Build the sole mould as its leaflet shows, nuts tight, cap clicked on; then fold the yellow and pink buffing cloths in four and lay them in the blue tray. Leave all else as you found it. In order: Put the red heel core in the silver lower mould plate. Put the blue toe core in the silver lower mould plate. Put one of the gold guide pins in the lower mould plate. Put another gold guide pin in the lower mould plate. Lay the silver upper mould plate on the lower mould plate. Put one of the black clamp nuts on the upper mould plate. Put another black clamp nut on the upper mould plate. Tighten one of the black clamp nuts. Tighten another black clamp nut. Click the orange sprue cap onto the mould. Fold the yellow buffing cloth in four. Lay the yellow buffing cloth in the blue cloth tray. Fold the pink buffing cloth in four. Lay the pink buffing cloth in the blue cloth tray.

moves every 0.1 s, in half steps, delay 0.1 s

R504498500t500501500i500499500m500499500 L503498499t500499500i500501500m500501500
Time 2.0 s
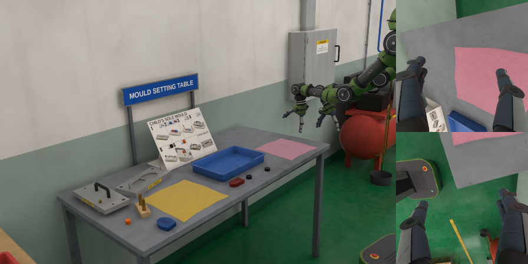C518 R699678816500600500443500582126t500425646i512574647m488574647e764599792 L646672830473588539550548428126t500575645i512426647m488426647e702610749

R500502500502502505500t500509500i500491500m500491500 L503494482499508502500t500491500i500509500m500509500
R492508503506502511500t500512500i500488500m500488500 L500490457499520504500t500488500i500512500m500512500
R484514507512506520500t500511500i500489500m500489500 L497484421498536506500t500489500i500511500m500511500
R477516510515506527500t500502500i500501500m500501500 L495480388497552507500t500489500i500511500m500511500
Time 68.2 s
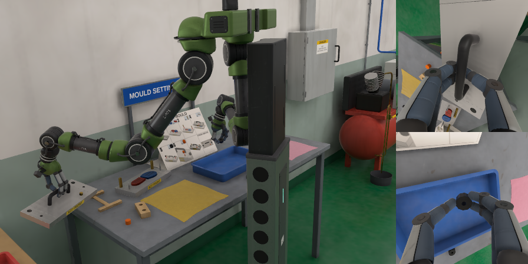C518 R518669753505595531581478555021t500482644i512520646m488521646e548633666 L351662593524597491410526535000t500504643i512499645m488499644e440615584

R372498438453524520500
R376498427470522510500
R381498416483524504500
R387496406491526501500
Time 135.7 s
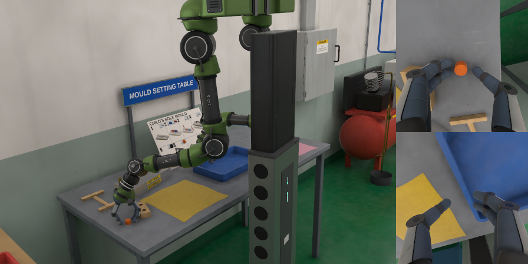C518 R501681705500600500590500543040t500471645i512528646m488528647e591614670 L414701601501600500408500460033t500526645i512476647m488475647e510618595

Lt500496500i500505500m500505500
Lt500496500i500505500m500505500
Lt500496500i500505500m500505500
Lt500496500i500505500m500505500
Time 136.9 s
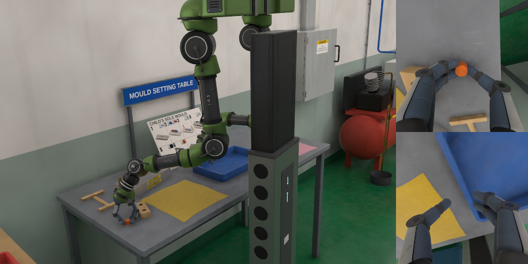C518 R501681705500600500590500543040t500471645i512528646m488528647e591614670 L414701601501600500408500460015t500517645i512486647m488485647e510618595

L507452516i500510496m500510496
L512442550500498500500m500511496
L521446588500496500500
L528456619500494500500
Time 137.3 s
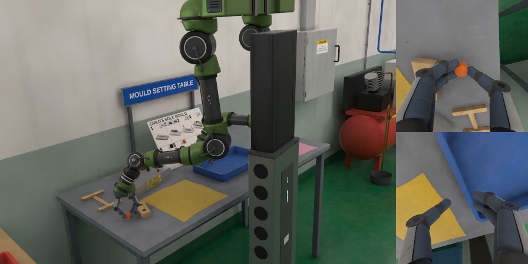C518 R501681705500600500590500543040t500471645i512528646m488528647e591614670 L415693608501600500409500459014t500517645i512486646m488485646e512618593

R500500500 L529464632500494500500
L530468637502494501500
L531470639502494501500
L531470639502494501500
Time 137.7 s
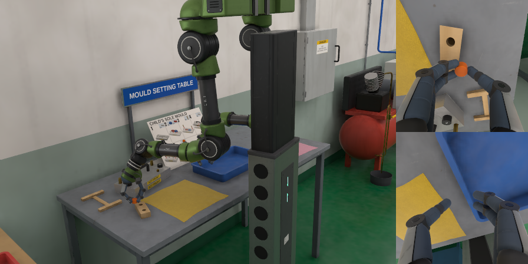C518 R501682705500600500590500543040t500471645i512528646m488528647e591614670 L420687630500600499410499456014t500517645i512486646m488485646e507618591

L531472639501492498500
L531470639501492498500
L531470639501492498500
L533470640
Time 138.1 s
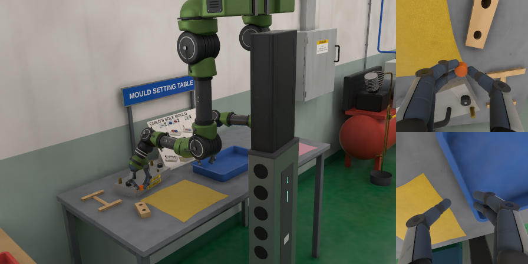C518 R501682705500600500590500543040t500471645i512528646m488528647e591614670 L425683653500600499412499453014t500517645i512486646m488485646e498619597

L533470640503494499500
L532470637503494499500
L532470637501492498500
L532470637500492500500
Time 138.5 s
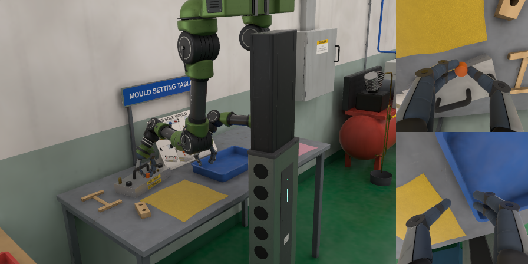C518 R501682706500600500590500543040t500471645i512528646m488528647e591614670 L430678676500600500414500449014t500517645i512486646m488485646e490618611

L532470637500494500500
L531470628500494500500
L527474616501494498500
L522480591
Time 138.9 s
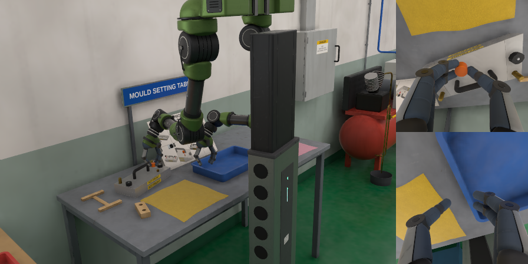C518 R501682706500600500590500543040t500471645i512528646m488528647e591614670 L435674698500600499416499446014t500517645i512486646m488485646e484612629

L515488564
L510500540502498501500
L506510524
L504518510
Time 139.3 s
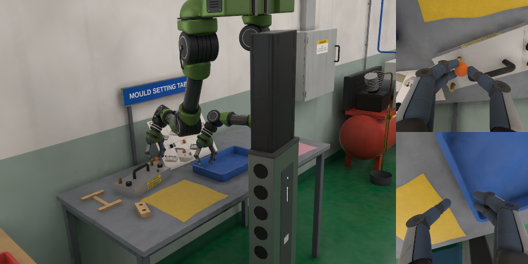C518 R501682706500600500590500543040t500471645i512528646m488528647e591614670 L437673707500600499417500445014t500517645i512486646m488485646e483609637

L503520503
L503516499
hold
L501504498
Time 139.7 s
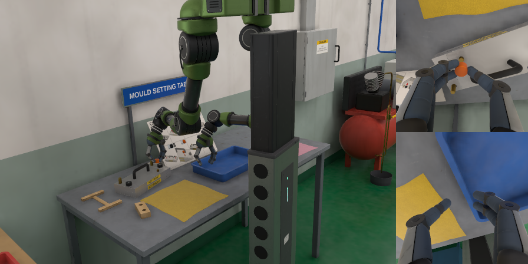C518 R501682706500600500590500543040t500471645i512528646m488528647e591614670 L437676708500600500417500445014t500517645i512486646m488485646e483608638

hold
hold
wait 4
L500498496
hold
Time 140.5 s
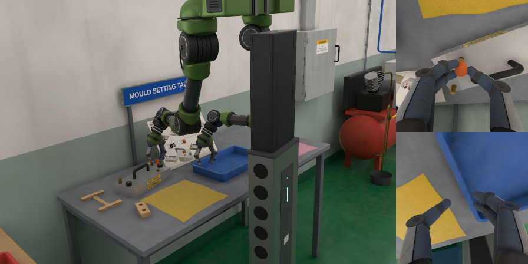C518 R501682706500600500590500543040t500471645i512528646m488528647e591614670 L437676708500600500417500445014t500517645i512486646m488485646e483608638

hold
hold
hold
L501520498
L500542500
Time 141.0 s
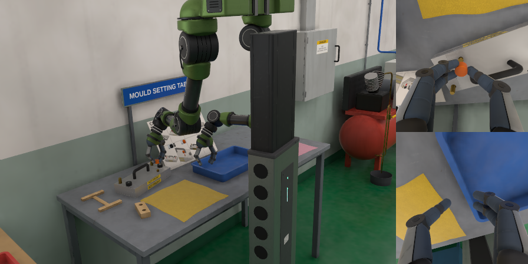C518 R501682706500600500590500543040t500471645i512528646m488528647e591614670 L437677708500600500417500445014t500517645i512486646m488485646e483608638

L502550501500502500500
L502544501
L503532499
L501526498
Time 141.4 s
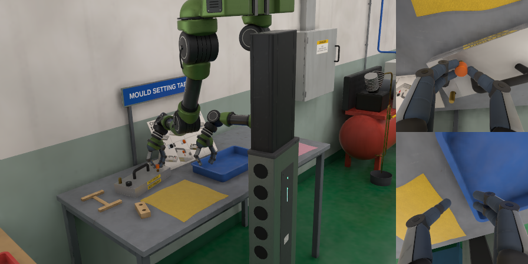C518 R501682706500600500590500543040t500471645i512528646m488528647e591614670 L437685708500600500416500445014t500517645i512486646m488485646e482607640

hold
hold
hold
hold
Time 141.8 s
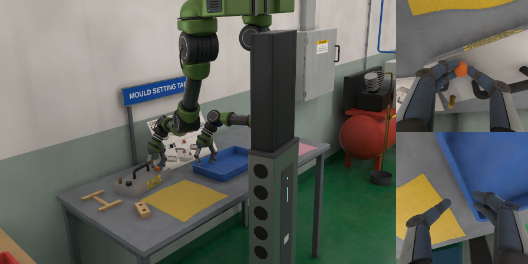C518 R501682706500600500590500543040t500471645i512528646m488528647e591614670 L437687708500600500416500445014t500517645i512486646m488485646e482607640

L501506498t500486495i500512496m500513495
L501514498t500477489i500519492m500520491
L501522496t500473486i500522490m500524489
L501524496t500473485m500524488
L501524496t500474486i500522489
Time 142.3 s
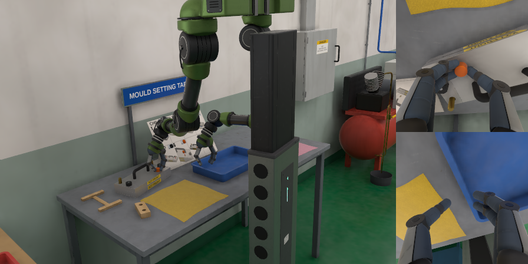C518 R501682706500600500590500543040t500471645i512528646m488528647e591614670 L437689708500600500416500445012t500515644i512487646m488486646e481606641

L501528496m500523489
L501528496m500522490
hold
L500520496
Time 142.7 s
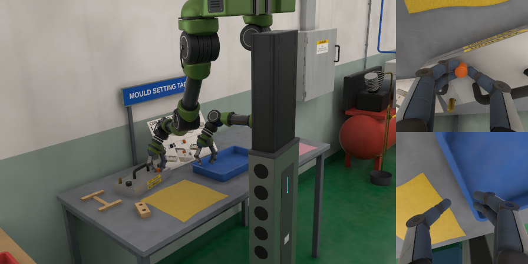C518 R502681705500600500590500543040t500471645i512528646m488528647e591614670 L437689708500600500416500445011t500516643i512488645m488487645e481605642

L500512496
L500506496
L500500496
L501500496
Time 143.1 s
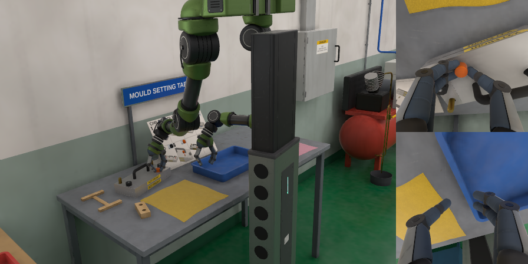C518 R501682705500600500590500543040t500471645i512528646m488528647e591614670 L437689708500600500416500445011t500515643i512487645m488487645e481606642

L501500496500500500500
hold
hold
hold
L501500496
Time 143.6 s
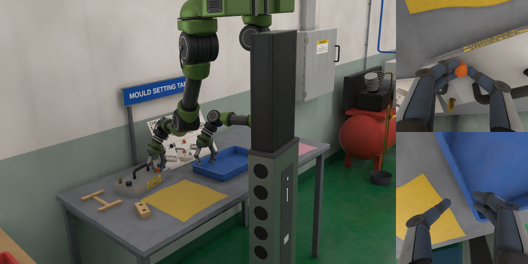C518 R501682706500600500590500543040t500471645i512528646m488528647e591614670 L437689708500600500416500445011t500515643i512487645m488487645e481606641

L501498496
L501496496
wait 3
R511498515 Lt500486494i500512496m500511496
R521498534 Lt500499500i500501500m500501500
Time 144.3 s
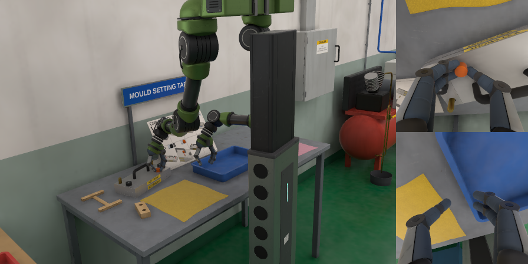C518 R501682706500600500590500543040t500471645i512528646m488528647e591614669 L437689708500600500416500445012t500516644i512487645m488487646e481606641

R526498547 Lt500501500i500499500m500499500
R525500545 Lt500502500i500497500m500498500
R518500531 Lt500503499i500497499m500497499
L501496498t500509500i500490500m500490500
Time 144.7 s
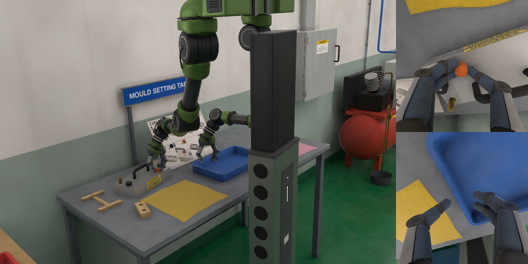C518 R505682713500600500590500543040t500471645i512528646m488528647e587614666 L437689708500600500416500445017t500518644i512484646m488484646e481606641

L501472498t500512501i500486500m500486500
L501444496t500508502i500489501
L507408492502504501500t500504501m500494500
L517384483503508503500
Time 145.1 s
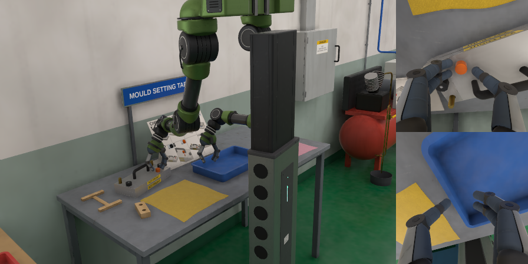C518 R506682714500600500590500543040t500471645i512528646m488528647e587614666 L437683708500600500416500445040t500529645i512472646m488471646e482608638

L529370477505516504500m500501500
R501498498 L538366470507522505500t500501500
L543366463509526506500
L548366461508528507500
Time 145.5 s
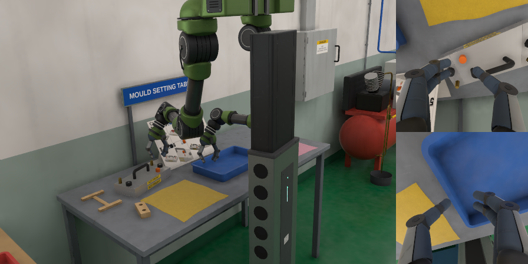C518 R506682714500600500590500543040t500471645i512528646m488528647e587614666 L442663705498600503412500453041t500529645i512472646m488471646e487613628

L554372455510530508500
L564380448510530506500
L579398437510530506500
L592416427509528506500
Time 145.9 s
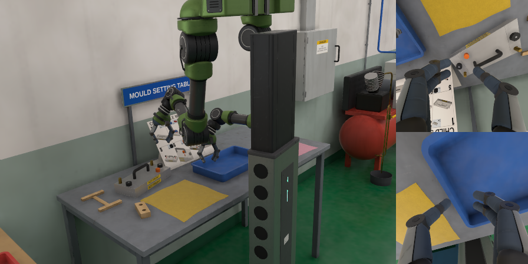C518 R506681714500600500590500543040t500471645i512528646m488528647e587614666 L452640697494599511405498470041t500530645i512472646m488472646e493616618

L602442416509528506500
L608462412509530504500
L612480409512530503500
L614490408512530503500
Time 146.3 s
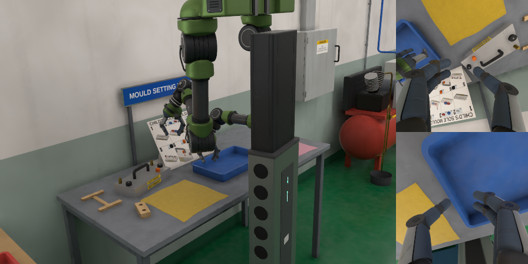C518 R506681714500600500590500543040t500471645i512528646m488528647e587614666 L467632685493598517401496484041t500530645i512472646m488472646e498619600

L614496408512528503500
L614500408510528502500
L614500408511530500500
L613504409511530500500
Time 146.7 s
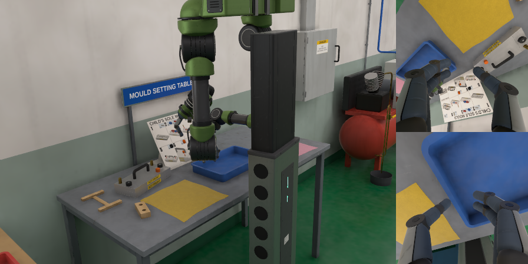C518 R506681714500600500590500543040t500471645i512528646m488528647e587614666 L486632670495597524400495500041t500530645i512472646m488472646e495617578

L610516412509528499500
L603538420507522498500
L576574440496508499500
L547608463486494497500
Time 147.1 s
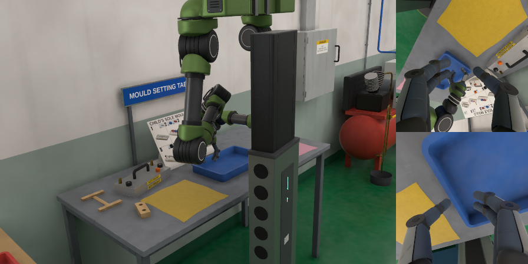C518 R506681714500600500590500543040t500471645i512528646m488528647e587614666 L503635656498595530401494514041t500530645i512472646m488472646e480612567

L523632485477484497500
L512640496475480497500
L506642500475480497500
L502642501476478495500
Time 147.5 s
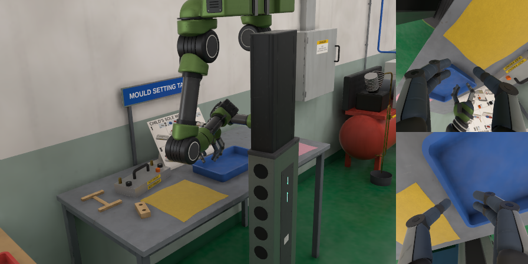C518 R506681714500600500590500543040t500471645i512528646m488528647e587614666 L507656653497598519400496507041t500530645i512472646m488472646e481614570

L501640503476480495500
L500634500477480493500
L500612500481484494500
L500586500486486497500
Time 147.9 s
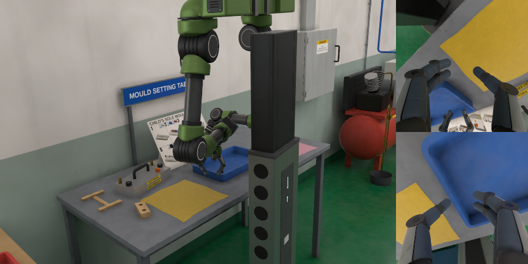C518 R506681714500600500590500543040t500471645i512528646m488528647e587614666 L508679653499600505400499495041t500530645i512472646m488472646e488616575

L500552500
L500524500496496499500
hold
hold
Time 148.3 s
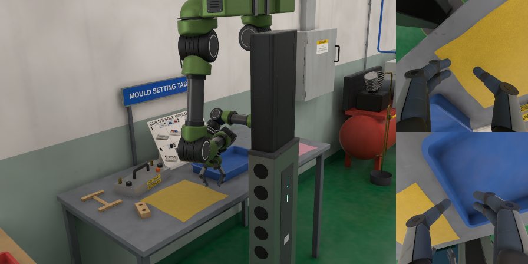C518 R506681714500600500590500543040t500471645i512528646m488528647e587614666 L508688653500600500400500490041t500530645i512472646m488472646e489617578

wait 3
L502500501
hold
hold
L500500500
hold
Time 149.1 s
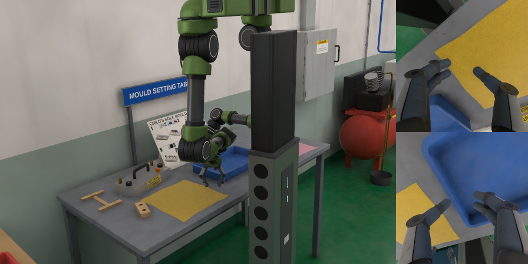C518 R506681714500600500590500543040t500471645i512528646m488528647e587614666 L508688653500600500400500490041t500530645i512472646m488472646e490617578

hold
B499498504
B498493516
B496485533
B494477549
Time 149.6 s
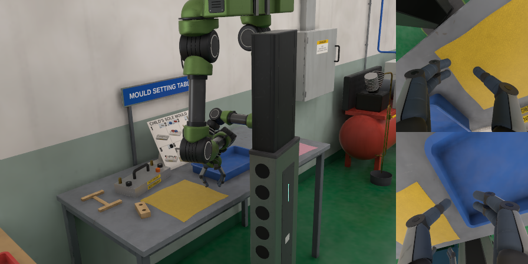C518 R504681713500600500588500547040t500471645i512528646m488528647e587614670 L508688652501600500401501486041t500530645i512472646m488472646e494617577

B492471560
B492469566
B492469566
B493472561
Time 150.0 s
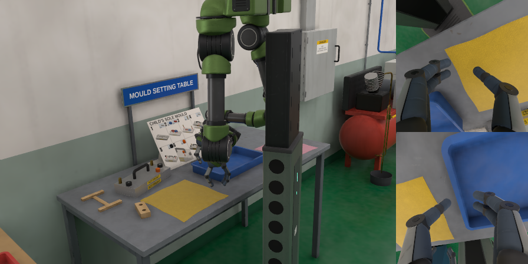C518 R500681713500600500578500563040t500471645i512528646m488528647e589614685 L516688654500600500405500468041t500530645i512472646m488472646e515617577

B494477551
B496483537
B498491520
hold
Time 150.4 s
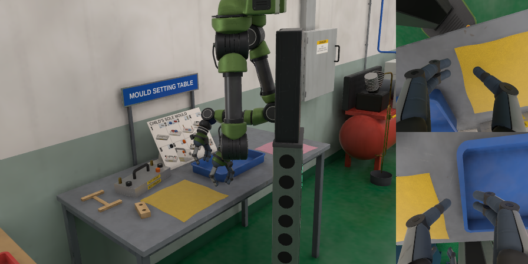C518 R496681712500600500570500571040t500471645i512528646m488528647e588614695 L519688656500600500410500457041t500530645i512472646m488472646e527617578

hold
hold
hold
hold
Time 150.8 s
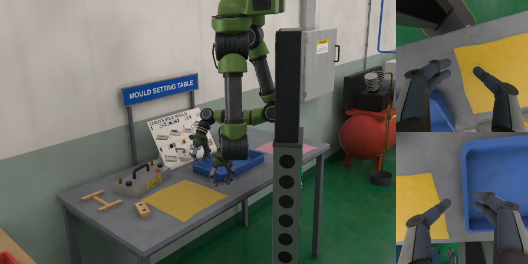C518 R495681711500600500570500571040t500471645i512528646m488528647e588614694 L518688655500600500410500457041t500530645i512472646m488472646e527617578

hold
R487504490
R469510475
R447516455
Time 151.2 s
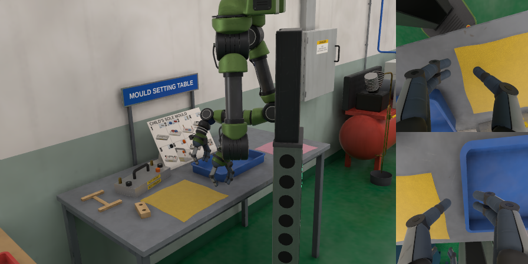C518 R493682710500600500570500571040t500471645i512528646m488528647e587615696 L518688655500600500410500457041t500530645i512472646m488472646e527617578

R430522442
R422524437
R421524439
R435518448
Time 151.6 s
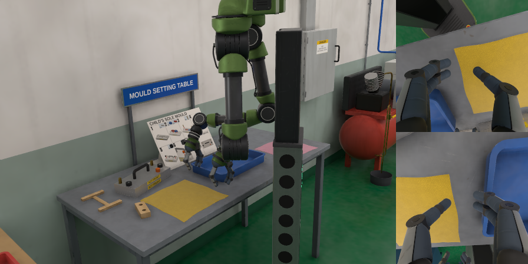C518 R482686701501600500570499571040t500471645i512528646m488528647e578617702 L518688655500600500410500457041t500530645i512472646m488472646e527617578

R452514459
R473508476
hold
R497500497
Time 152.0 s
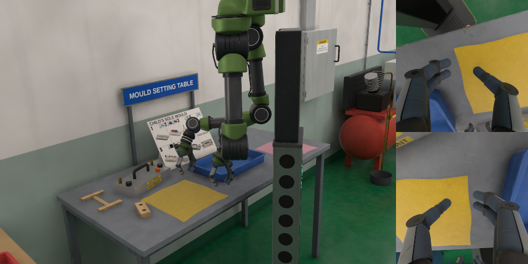C518 R475688696500600500570500571040t500471645i512528646m488528647e572618704 L518688655500600500410500457041t500530645i512472646m488472646e527617578

hold
hold
R502518501 L502518501
R500538504499498502500 L502538501499500502500
R500556506 L502556501
